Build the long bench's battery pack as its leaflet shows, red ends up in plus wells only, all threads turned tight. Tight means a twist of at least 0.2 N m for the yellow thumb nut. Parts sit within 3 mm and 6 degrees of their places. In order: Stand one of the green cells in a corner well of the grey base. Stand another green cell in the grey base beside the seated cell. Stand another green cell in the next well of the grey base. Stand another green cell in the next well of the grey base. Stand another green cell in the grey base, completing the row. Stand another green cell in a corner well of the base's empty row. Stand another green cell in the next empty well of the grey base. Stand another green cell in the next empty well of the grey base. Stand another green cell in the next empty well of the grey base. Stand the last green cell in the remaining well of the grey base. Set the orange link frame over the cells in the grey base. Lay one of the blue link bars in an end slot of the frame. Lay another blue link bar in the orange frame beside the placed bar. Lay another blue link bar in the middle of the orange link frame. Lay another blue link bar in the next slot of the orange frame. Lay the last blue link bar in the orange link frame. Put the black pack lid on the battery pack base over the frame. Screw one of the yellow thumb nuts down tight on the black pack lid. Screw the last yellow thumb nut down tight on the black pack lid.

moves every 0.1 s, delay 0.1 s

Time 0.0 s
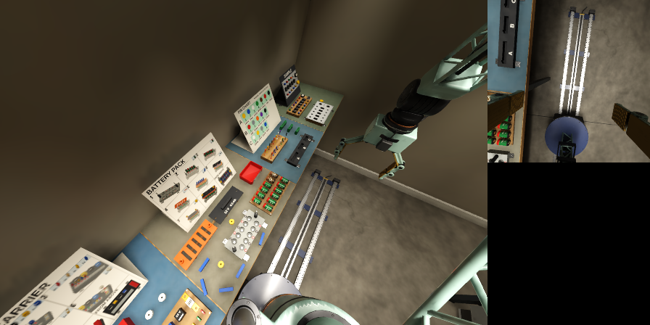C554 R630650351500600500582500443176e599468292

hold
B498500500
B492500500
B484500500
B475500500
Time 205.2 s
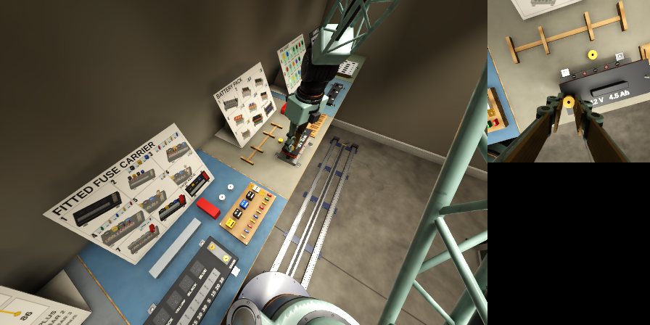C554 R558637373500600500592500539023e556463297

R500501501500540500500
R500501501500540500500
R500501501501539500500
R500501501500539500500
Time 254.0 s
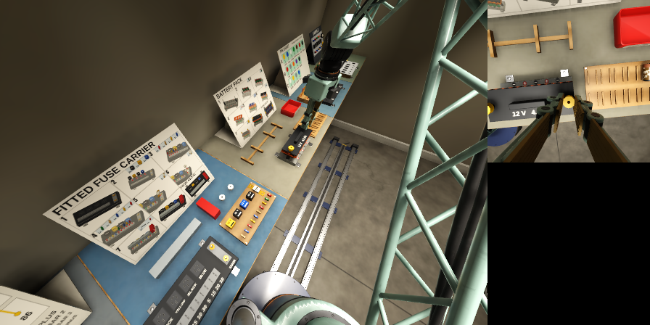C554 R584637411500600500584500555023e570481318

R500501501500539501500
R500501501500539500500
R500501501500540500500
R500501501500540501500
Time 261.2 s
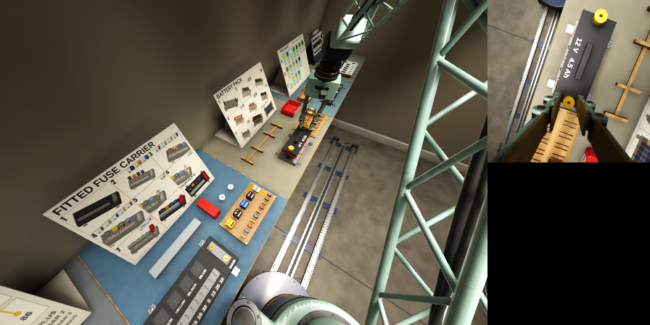C554 R584637411500600500408500539034e570481318

R500499500500521500500
R500500501500533500500
R500500500500539500500
R500500500500540500500
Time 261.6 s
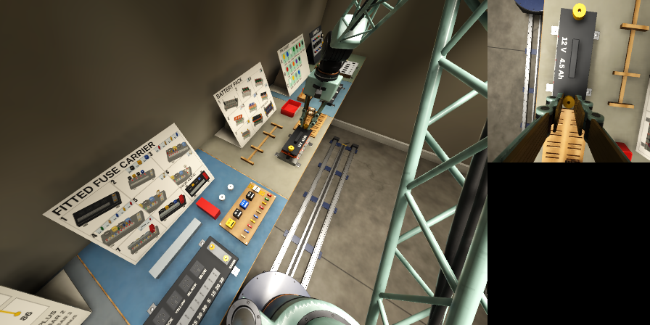C554 R584637411500600500429500570024e570481318

R500500500500539500500
R500500500500539500500
R500500500500539500500
R500500500500539500500
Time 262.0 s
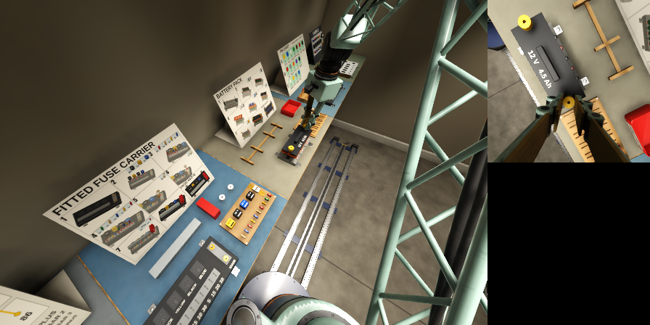C554 R584637411500600500481500598024e570481318

R500500500500539500500
R500500500500539500500
R500500500500539500500
R500500500500539500500
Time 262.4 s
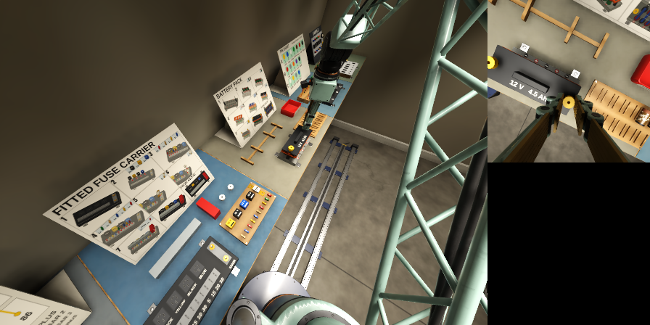C554 R584637411500600500540500592024e570481318

R500500500500540500500
R500500500500540501500
R500500500500539501500
R500500500500539500500
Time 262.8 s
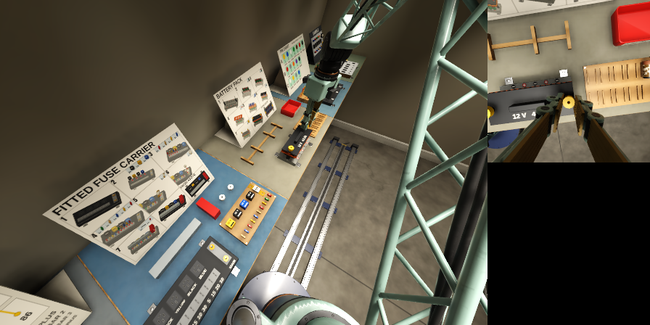C554 R584637411500600500585500552024e570481318

R500500500500539500500
R500500500500539500500
R500500500500539500500
R500500500500539500500
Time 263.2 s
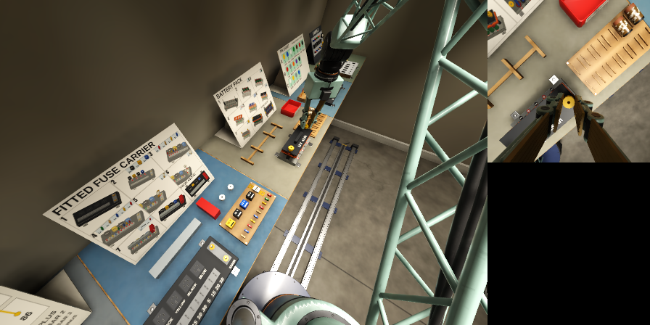C554 R584637411500600500600500494024e570481318

R500500500500539501500
R500500500500539501500
R500500500500539500500
R500500500500540500500
